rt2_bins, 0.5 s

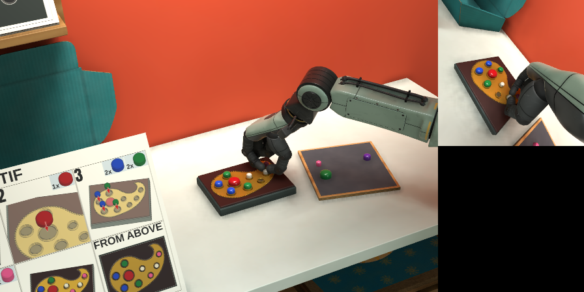R 462 536 29, 0 0 -100, 77 64 0, 0, tips 21 43 129, 24 67 131, 8 54 76, -13 52 67. Camera -843 790 899, 85 -10 -51, -16 -99 -7

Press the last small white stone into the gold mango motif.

0 133 107 151 128 128 124 252 126 116 133 126 139 133 128 128 132 128 127 131
